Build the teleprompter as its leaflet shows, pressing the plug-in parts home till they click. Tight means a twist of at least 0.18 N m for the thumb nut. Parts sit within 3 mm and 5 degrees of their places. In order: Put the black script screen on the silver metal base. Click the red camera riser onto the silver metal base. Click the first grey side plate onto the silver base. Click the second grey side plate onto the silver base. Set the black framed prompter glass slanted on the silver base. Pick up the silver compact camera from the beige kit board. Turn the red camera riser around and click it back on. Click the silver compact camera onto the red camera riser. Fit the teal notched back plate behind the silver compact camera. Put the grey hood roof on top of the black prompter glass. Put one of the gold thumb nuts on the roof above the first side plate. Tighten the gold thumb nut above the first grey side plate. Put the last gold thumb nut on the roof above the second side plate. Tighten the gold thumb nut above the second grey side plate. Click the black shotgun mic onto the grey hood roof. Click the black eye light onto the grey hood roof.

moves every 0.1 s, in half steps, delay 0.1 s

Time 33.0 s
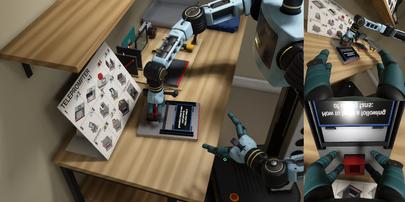C544 R492743481500600501484501401077t519453631i519546631m481535631r481465631e535670541 L545702413449520583566447553112t519566631i519434631m481434631r481566631e647670377

Rm500511500r500489500
Rm500508500
Rm500505500
hold
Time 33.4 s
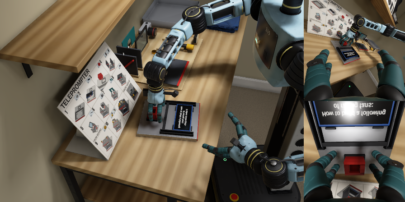C544 R492743481500600501484501401080t519452631i519548631m481545631r481454631e535670541 L545702413449520583566447553112t519566631i519434631m481434631r481566631e647670377

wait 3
R503486502t500504500i500496500m500496500r500505500
R503474502500498500500e497484508
R500466503500490500500t500504500i500496500r500505500e495478507
R499468502500480500500t500504500i500495500m500496500r500505500e496480502
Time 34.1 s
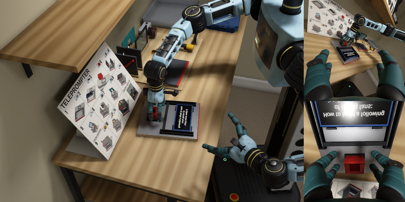C544 R492741481500600501484501401075t519454631i519546631m481545631r481455631e535669541 L545702413449520583566447553112t519566631i519434631m481434631r481566631e647670377

R498474503500462500500t500504500i500495500m500496500r500504500e498484503
R496478502498446499500t500504500i500495500m500496500
R495484504498436499500i500495500m500495500r500505500
R495488504500436500500t500513499i500481498m500481498r500520498
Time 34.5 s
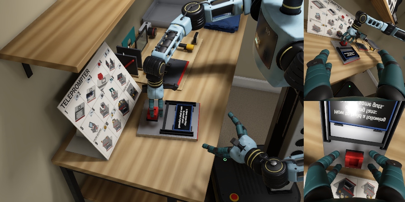C544 R491737481500600501504501400065t519459631i519541631m481541631r481460631e534666542 L545702413449520583566447553112t519566631i519434631m481434631r481566631e647670377

R495490504500436500500t500504500i500493500m500494500r500507500
R496490502500438500500t500499500i500503500m500503500r500496500
R496490502500438500500t500494500
R495490504500436500500
